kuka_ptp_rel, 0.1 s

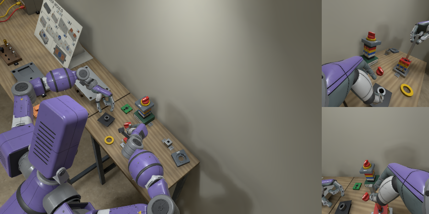R joints 150 41 -110 125 -122 40 -55, 498 42 182, 0 71 -70, 100 -4 -4, 0, tips 15 36 124, 17 56 125, 7 45 63, -10 43 56. L joints 107 71 -77 86 135 -64 -15, 507 266 80, -35 -57 -74, -86 51 1, 26, tips 15 -18 125, 15 -75 125, 6 -43 74, -10 -40 66. Torso joints 343. Base. Camera 52 -519 1310, 45 40 -80, 75 -66 9

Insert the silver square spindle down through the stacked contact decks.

R: PTP_REL {A1 -0.32, A2 -0.06, A3 0.05, A4 0.13, A5 -0.54, A6 0.14, A7 0.36}
R: GRIP(0.1)
L: GRIP(26.3)
